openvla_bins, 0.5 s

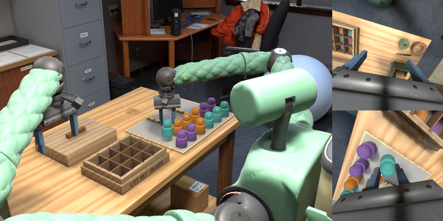R 6 49 1689, 2 90 43, -99 7 -11, 40. L -312 86 1116, 2 90 43, -58 36 -73, 110. Base. Camera 883, -2 -90 -43

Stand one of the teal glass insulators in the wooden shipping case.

103 101 66 128 128 128 1 128 128 128 128 128 128 255 128 128 128
